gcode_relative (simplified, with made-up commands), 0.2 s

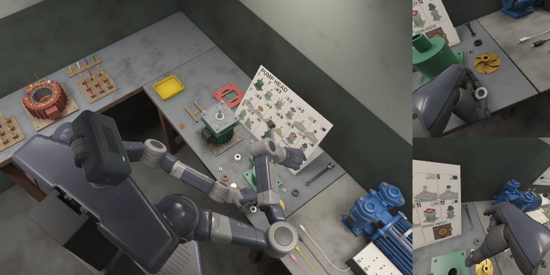R 577 -344 232, 26 11 -96, 53 -85 4, 72, tips 15 -12 123, 15 106 124, 6 43 75, -10 40 66, -21 39 59. L 401 -312 -2, -12 -36 -93, -95 31 0, 13, tips 17 -26 106, 18 -64 108, 6 -44 73, -10 -40 65, -21 -39 59. Base. Camera -111 -495 1466, 40 33 -86, 59 -81 -3

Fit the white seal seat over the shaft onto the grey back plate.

T1 G91 G1 X0.0 Y0.0 Z0.0 A0.0 B0.0 C0.0 S71.3
T2 G91 G1 X2.3 Y2.6 Z24.6 A0.0 B0.0 C0.0 S0.0
T2 M100 (thumb) 0.6 -3.2 -0.6
T2 M100 (index) 1.0 3.5 -1.1
T2 M100 (middle) 0.0 0.0 -1.7
T2 M100 (ring) 0.0 0.0 -1.6
T2 M100 (little) 0.9 0.0 -1.5
